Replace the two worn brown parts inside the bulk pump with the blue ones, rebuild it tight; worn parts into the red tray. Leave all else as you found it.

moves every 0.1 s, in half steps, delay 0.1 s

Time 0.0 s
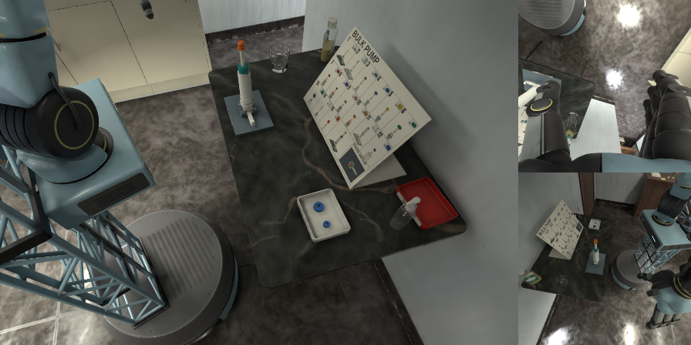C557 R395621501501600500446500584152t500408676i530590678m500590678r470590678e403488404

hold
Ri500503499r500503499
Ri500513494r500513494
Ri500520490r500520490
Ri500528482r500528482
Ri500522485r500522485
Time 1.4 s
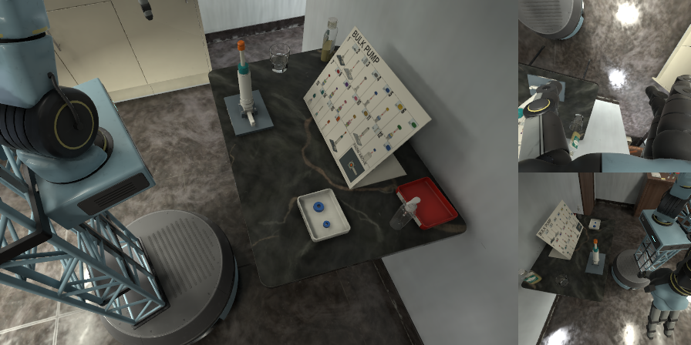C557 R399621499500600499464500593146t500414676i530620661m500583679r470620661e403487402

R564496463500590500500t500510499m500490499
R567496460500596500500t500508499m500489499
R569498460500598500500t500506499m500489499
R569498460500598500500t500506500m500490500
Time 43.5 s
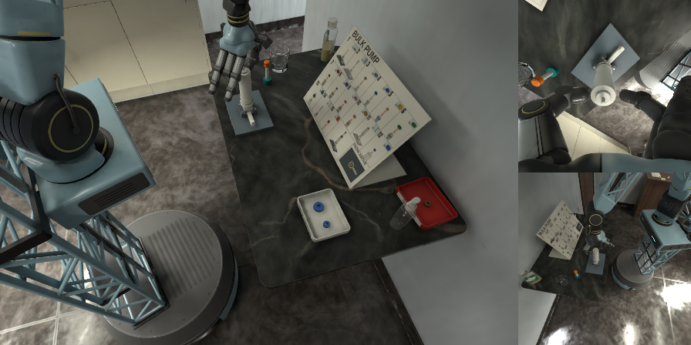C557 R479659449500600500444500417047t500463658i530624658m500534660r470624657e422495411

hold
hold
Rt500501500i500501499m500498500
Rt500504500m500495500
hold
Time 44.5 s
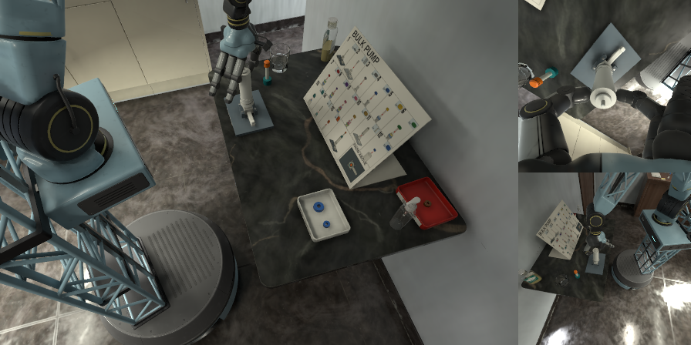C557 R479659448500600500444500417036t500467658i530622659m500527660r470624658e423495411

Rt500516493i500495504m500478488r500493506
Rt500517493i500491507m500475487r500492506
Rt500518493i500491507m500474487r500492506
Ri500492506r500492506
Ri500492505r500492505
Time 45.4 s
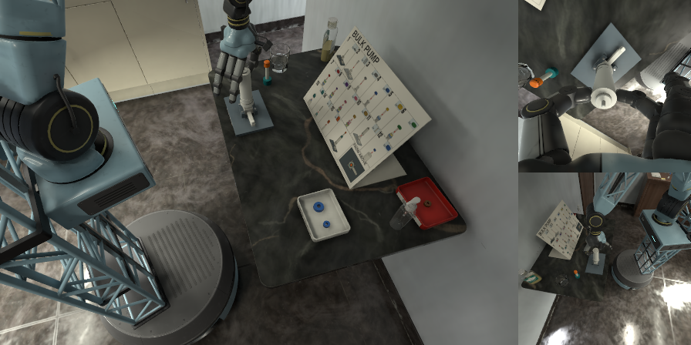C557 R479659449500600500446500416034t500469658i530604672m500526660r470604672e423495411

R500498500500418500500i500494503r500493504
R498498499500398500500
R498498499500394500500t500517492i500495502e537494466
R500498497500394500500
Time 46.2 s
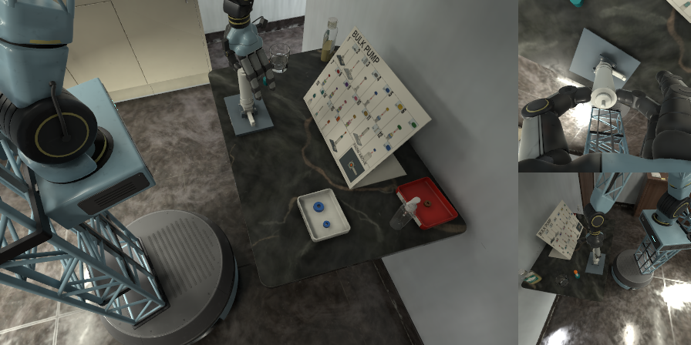C557 R479659449500600499579500439034t500469658i530595676m500526660r470598675e436494400

R500498497502396501500e537502463
R500500497502396501500
R501500496500396500500
R501500496500396500500
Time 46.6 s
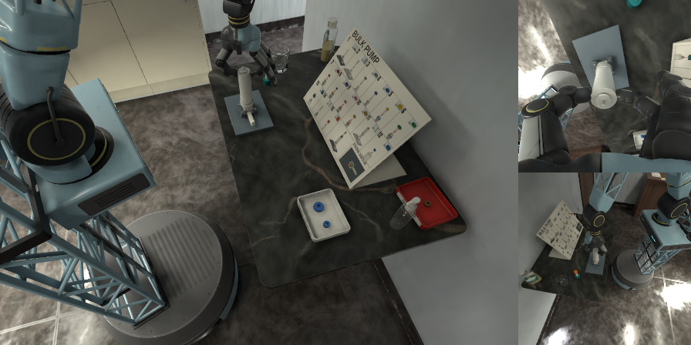C557 R479659450500600500599500514034t500469658i530595676m500526660r470598675e443495394

R501500496502396501500
R501500496502396501500e543508463
R503500497500396500500
R503500497499396502500
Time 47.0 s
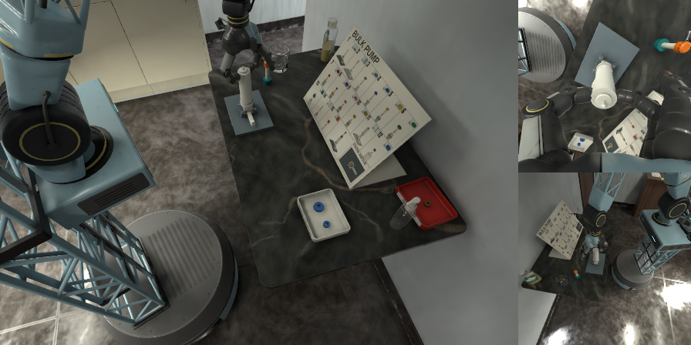C557 R479659450501600500560500580034t500469658i530595676m500526660r470598675e451496387

R501500498499396502500
R503500497500398503500
R503498497502400501500e545516460
R504500498502402501500
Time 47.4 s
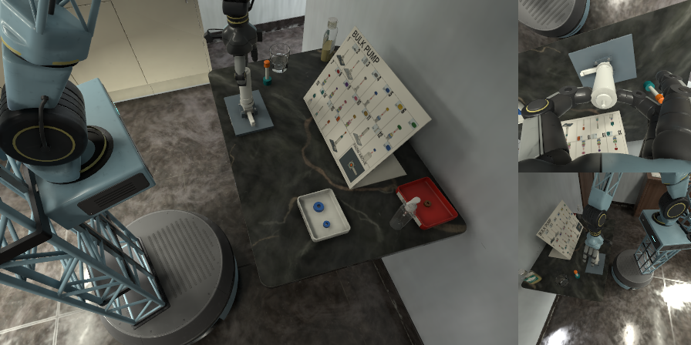C557 R478659450500600500486500599034t500469658i530595676m500526660r470598675e459499380

R504500498499402502500
R504500498499402502500
R504500498500402500500
R504500498500402500500
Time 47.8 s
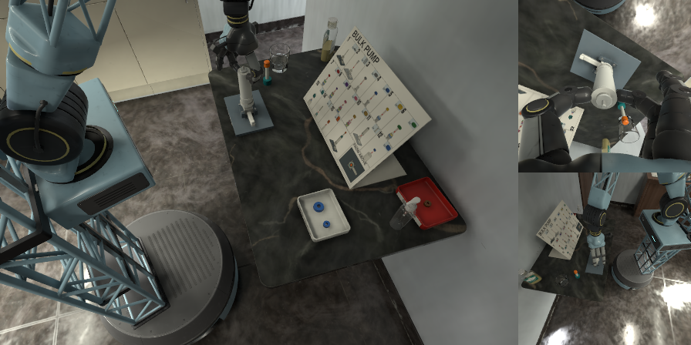C557 R478658450500600500423500563034t500470657i530595676m500527660r470598675e467503373

R504500498499404502500e547532461
R504500498499404502500
R505500497502406501500
R504500498500406500500
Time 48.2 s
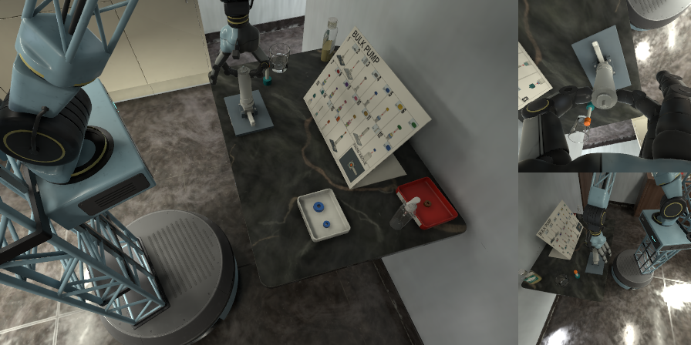C557 R478658450500600500400500496034t500470657i530595676m500527660r470598675e477510365

R504500498500408500500
R504500498499410502500e544538467
R504500498499410502500
R505500497502410501500
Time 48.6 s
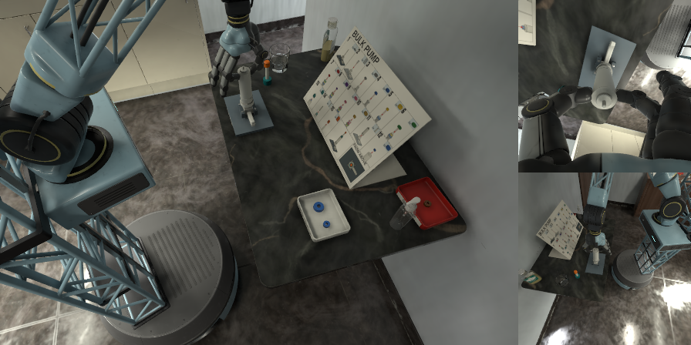C557 R479658450500600499426500433034t500470657i530595676m500527660r470598675e485518359

R504500495502410501500
R504500495500412500500e535542472
R504500495500428500500t500510496m500483493
R504500495500462500500t500502499m500497499
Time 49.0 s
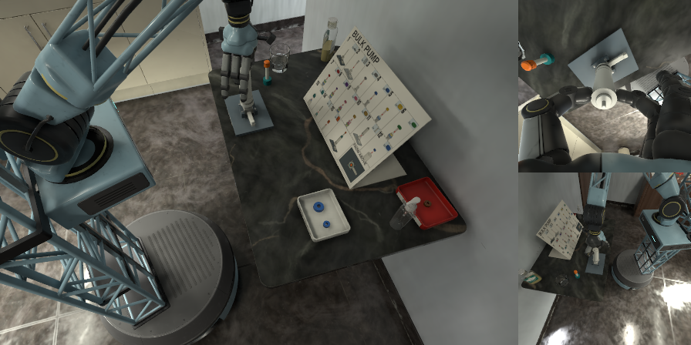C557 R479658450501600500480500402034t500469658i530595676m500526660r470598675e492526354

Rt500500499m500500501
Rt500501500m500501500
Rt500501500m500501500
Rt500500499m500501500
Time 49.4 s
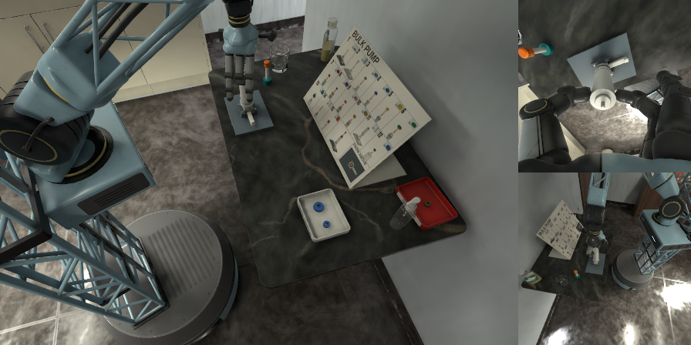C557 R480658449501600500485500401037t500467658i530595676m500527660r470598675e492526353

Rt500497500m500504500
Rt500495501i500513493m500506500r500512493
Rt500496501i500520489r500516490
Rt500497500i500520488r500516490
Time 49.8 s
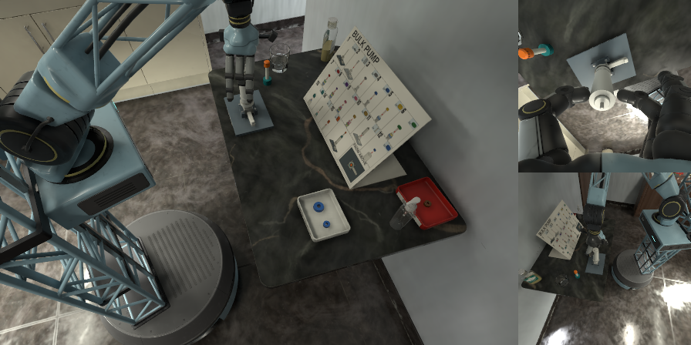C557 R480658449501600500484500401046t500463658i530606671m500532661r470606671e492526353

Rt500500499i500516489r500515489
Rt500502500i500511491r500512491
Rt500502500r500509493
Ri500504496r500505496
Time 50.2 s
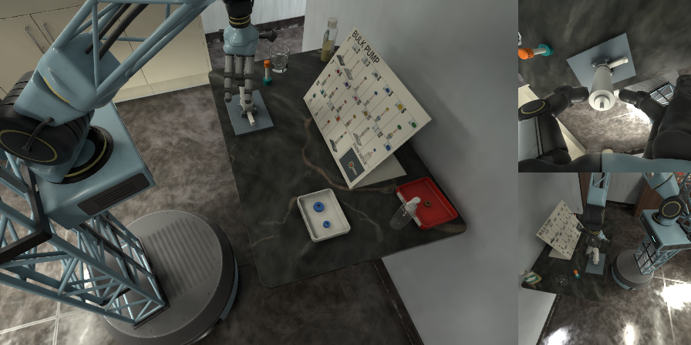C557 R480658449501600500484500401047t500464658i530622659m500533661r470623659e492526353

hold
R499500502500512500500
R499500502500546500500i500501499
R497500500500576500500
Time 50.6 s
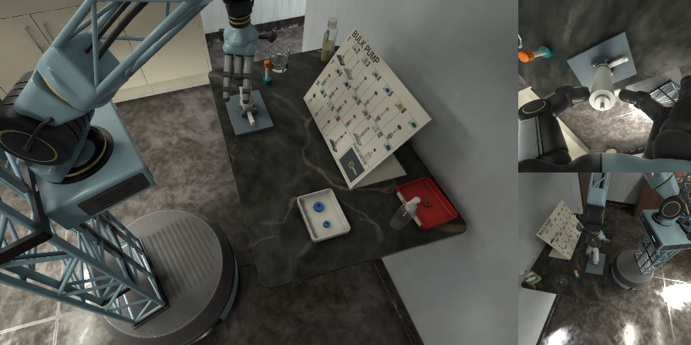C557 R480658449501600500469500405046t500464658i530624657m500533661r470624657e491524355

R497498500500586500500e470464522
R499498502500588500500
R499500502500590500500
R497500500501590498500
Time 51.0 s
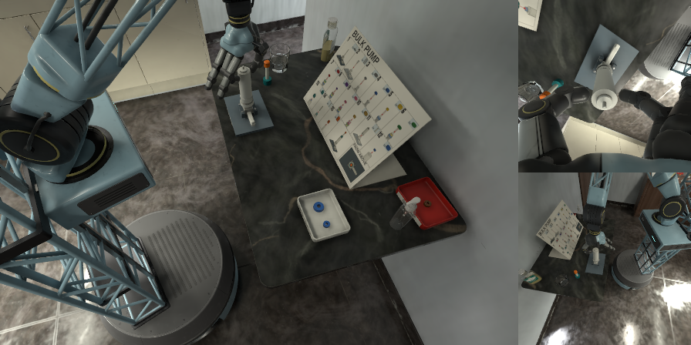C557 R479658450500600500416500446046t500464658i530624657m500533661r470624657e483516360

R497500500501588498500e464468527
R499500502500590500500
R500500503500592500500
R499498502500592500500
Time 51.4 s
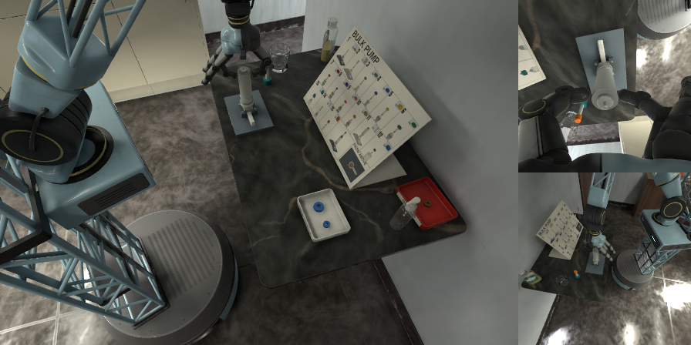C557 R479658450500600500401500513046t500464658i530624657m500533661r470624657e475508367

R499498502500592500500
R500500500500594500500e464476529
R500500500498596499500
R500500500498598499500
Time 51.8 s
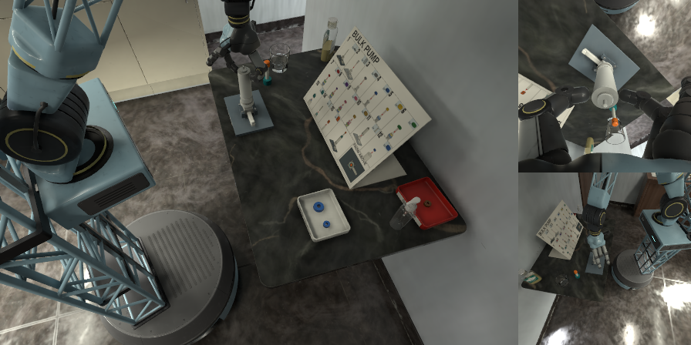C557 R479659450500600500434500576046t500464658i530624657m500533661r470624657e466503374

R500498503501598498500
R500500500500596500500
R500500500500596500500e468486525
R500500500500598500500
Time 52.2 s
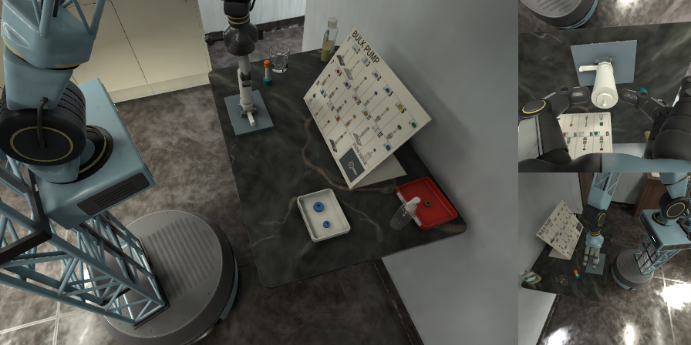C557 R479659450500600500504500600046t500464658i530624657m500533661r470624657e458499381

R500498500500600500500
R501498498500600500500
R501498498500602500500
R500500497500602500500
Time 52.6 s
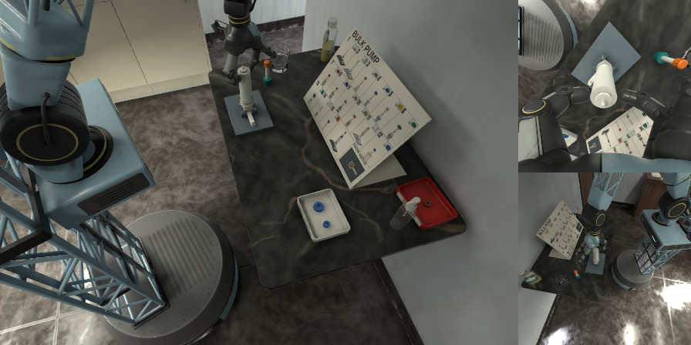C557 R479659450499600500574500568046t500464658i530624657m500533661r470624657e450496387

R498500499498602499500
R500498500498602499500
R501498498501600498500
R501500498501600498500e470496522
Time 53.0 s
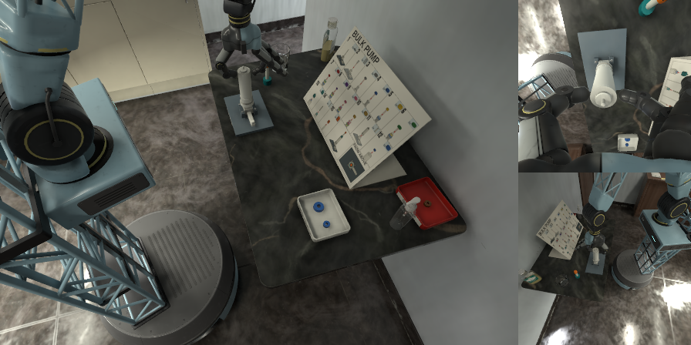C557 R479659449500600500600500496046t500464658i530624657m500533661r470624657e442494394

R500500497500602500500
R500498500500602500500
R498498499500602500500
R498498499500602500500
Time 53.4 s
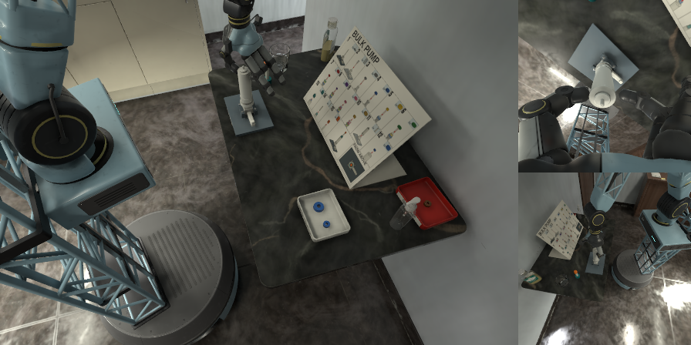C557 R479658449500600501567501426046t500464658i530624657m500533661r470624657e435494399

R500500500497602500500
R499500502497600500500
R499500502500600500500
R498500499500602500500e472502523
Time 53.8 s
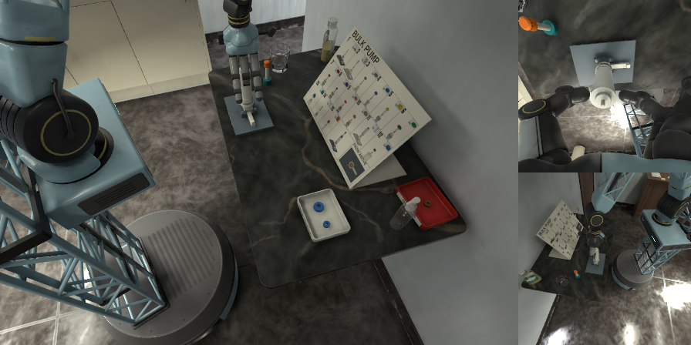C557 R479658449500600500495500400046t500464658i530624657m500533661r470624657e428494406

R498500499500602500500
R500500500500574500500
R500500500500532500500
hold
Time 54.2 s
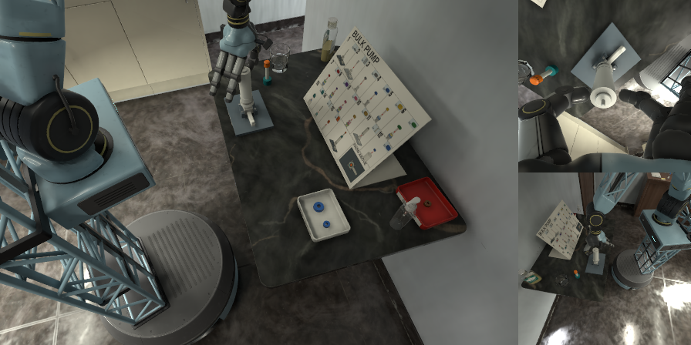C557 R479658449500600501444500417046t500464658i530624657m500533661r470624657e423495410

R500500500t500499500m500499499
Rt500503500m500496500
Rt500504500m500495500
Rm500495500
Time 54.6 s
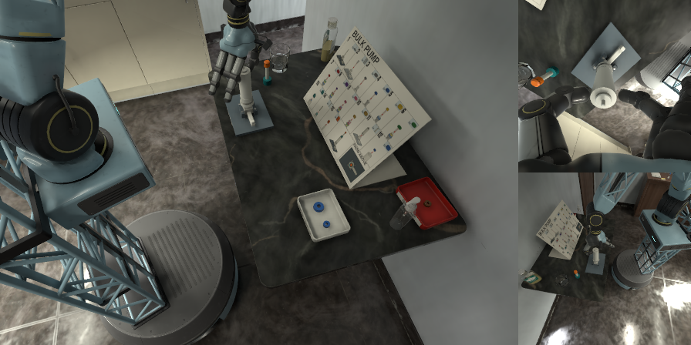C557 R479658449500600500444500417042t500466658i530624657m500531660r470624657e423495410

Rt500504500m500495500
Rt500501500m500495500
Rt500503499i500499501m500496498
Rt500506498i500496504m500491496r500497503
Rt500510496i500493506m500486493r500493506
R500500500498472499500t500510496i500492506m500485493r500491508
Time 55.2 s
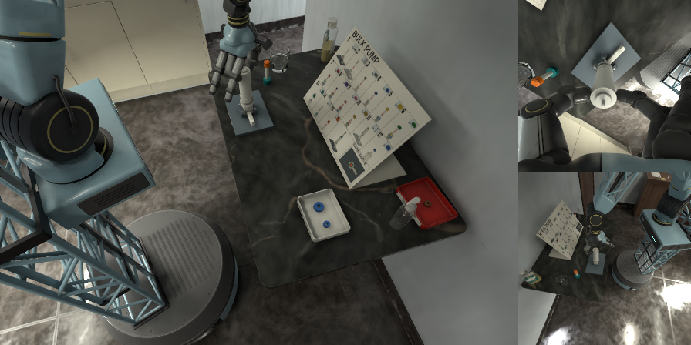C557 R479658449500600500444500417036t500468658i530623658m500527660r470623659e423495410

R501498498498430499500t500511496i500492506m500485493r500492506
R501498498500404500500i500492506r500492506
R501498498500398500500i500492505r500493505
R500498497500398500500i500492505
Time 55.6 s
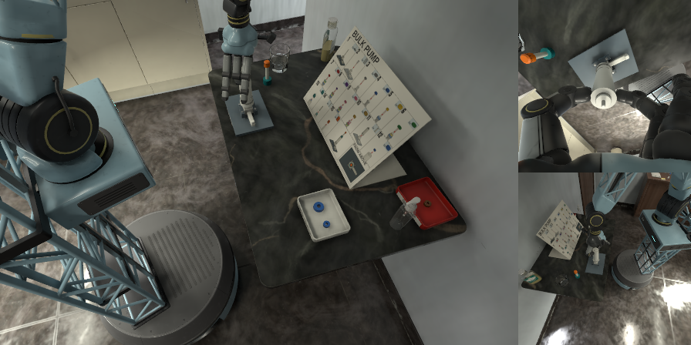C557 R479658449500600500495500400035t500468658i530613666m500526660r470610669e428494405

R500498497500396500500i500492505e537496466
R500498497500396500500i500492505r500501499
R500498497500396500500i500492505
R500498497500398500500i500491504
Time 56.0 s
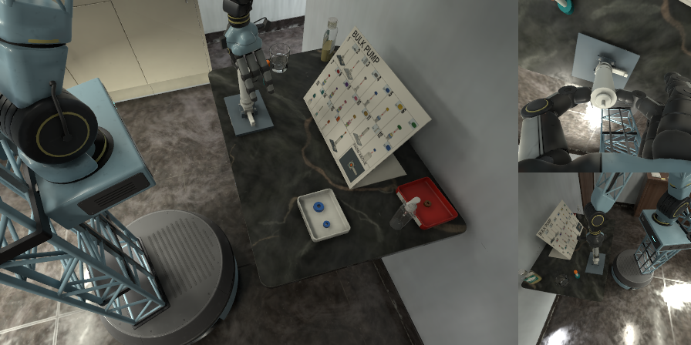C557 R479658449500600500568499427035t500468658i530603672m500527660r470605672e436494399

R500498497502398501500
R500498497502396501500i500495502
R500500497500396500500
R501500496500398500500e537506466
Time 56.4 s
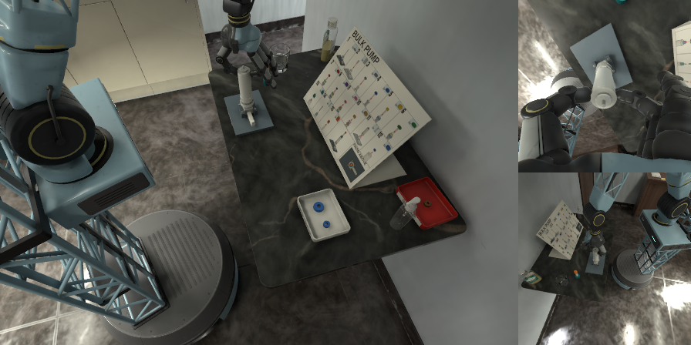C557 R479658450500600500600500497035t500469658i530595676m500527660r470603673e442494394

R501498496500398500500
R501498496500398500500
R501500498499396502500
R501500498500396503500
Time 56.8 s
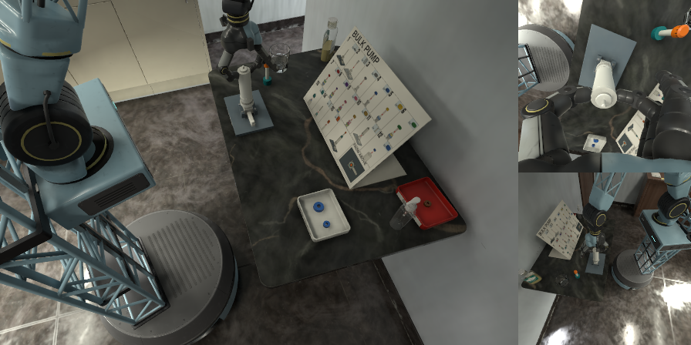C557 R479658450501600500573500569035t500469658i530595676m500527660r470603673e450496387

R503500497502398501500e543512463
R503500497500400500500
R503498497499400502500
R503498497499402502500
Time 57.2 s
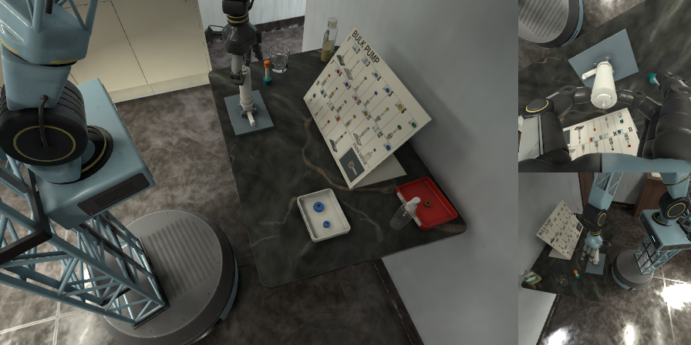C557 R478658450500600500503500600035t500469658i530595676m500527660r470603673e458499380

R503498497502402501500
R504498498502402501500e546522463
R504498498499402502500
R504498498499402502500
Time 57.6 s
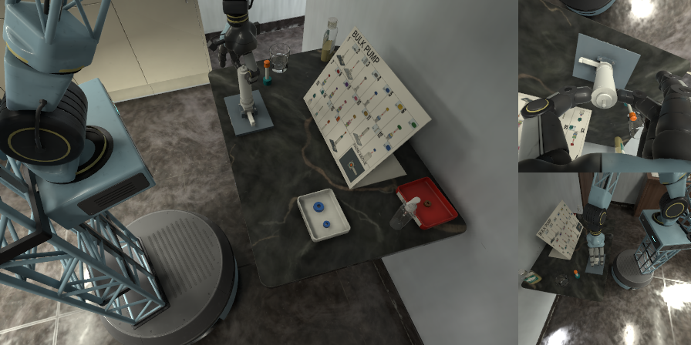C557 R478658450500600500434500575035t500469658i530595676m500527660r470603673e467503373

R503498500500404500500
R503498500502406501500e543530463
R503498500499406502500
R503498500499406502500
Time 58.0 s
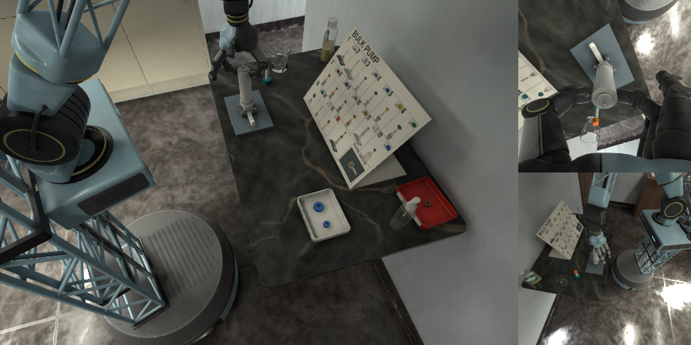C557 R479657450500600500401500512035t500470658i530595676m500528660r470603673e476509366

R503498500500408500500e541534464
R503496497502410501500
R503496497500412503500
R501498498499412502500
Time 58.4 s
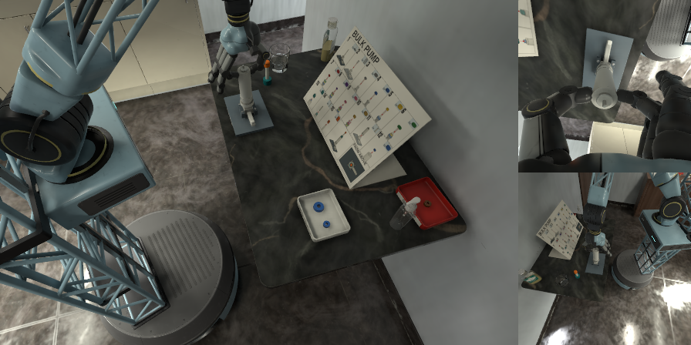C557 R479657450500600500417500445035t500470658i530595676m500528660r470603673e484517359

R503498497500410500500
R501498498502412501500e535540472
R500498500502418501500
R501496498500448500500
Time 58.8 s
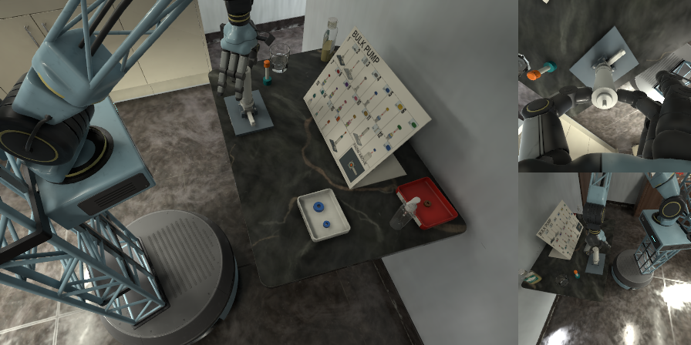C557 R480656450500600500477500403035t500470657i530595676m500528660r470603673e491525353

R498494499
hold
R500498500
hold
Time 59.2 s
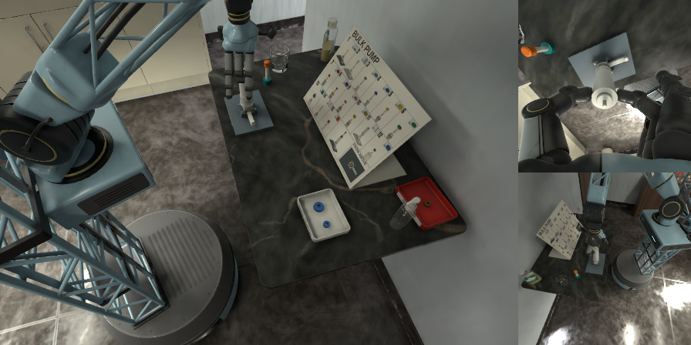C557 R479656450500600500485500401035t500470657i530595676m500528660r470603673e492525352

hold
R498482499
R498460499t500508497m500486494e490486484
R500426500t500507497m500487495
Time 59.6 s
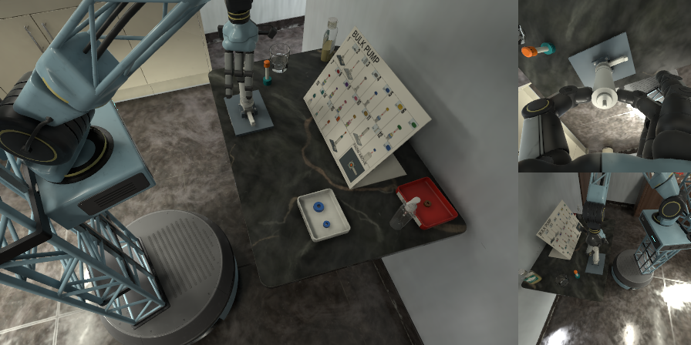C557 R479651450500600500484500401035t500470657i530595676m500528660r470603674e490524351

R500400500t500506498m500488496
R498388499499498502500t500505498m500489496
R500392500499502502500m500490496
R508420507499516502500e472472484
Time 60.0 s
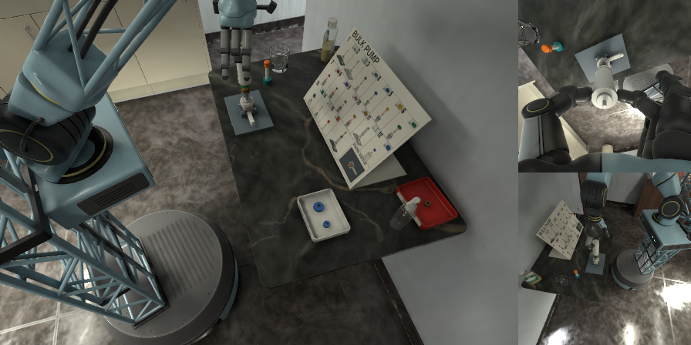C557 R479632449501600500484500401035t500469658i530595676m500528660r470603674e482514343

R513452509500534500500t500505498
R524480515500558500500
R534496519500578500500m500491496
R537508521500588500500
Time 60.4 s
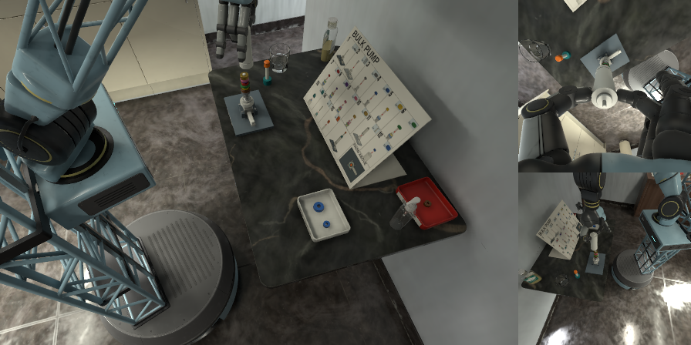C557 R483623452500600500452500412035t500469658i530595676m500528660r470603674e476508347

R540514521500592500500
R538520520498592499500m500491497
R540528521500592497500e489494546
R540540521500592497500
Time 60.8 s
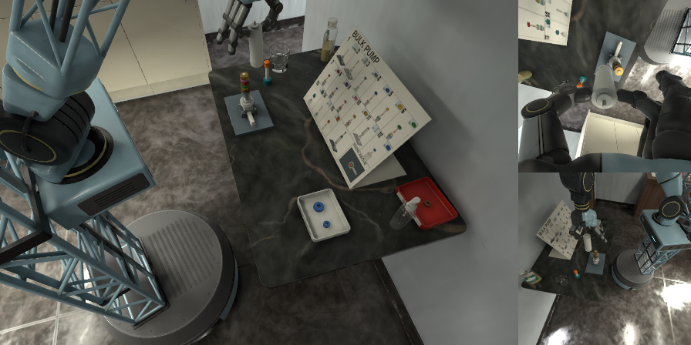C557 R492627456500600499407499464036t500469658i530595676m500528660r470603674e472505357

R541550520501592498500
R538558520501592498500
R538560520500592497500
R538562520500592497500
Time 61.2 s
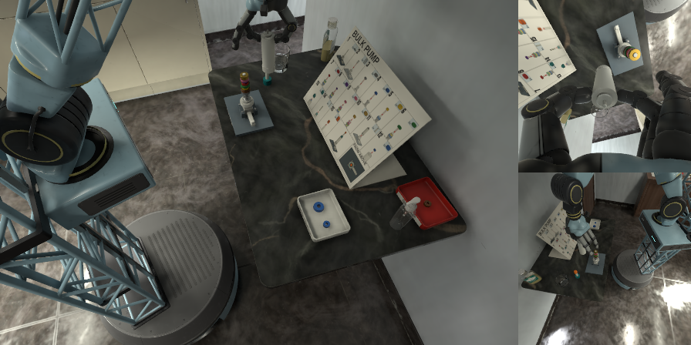C557 R501638460499600499406500534036t500469658i530595676m500528660r470603674e473507369

R540562521500592497500
R538562520501592498500e512526553
R538562520501590498500
R540562518501590498500
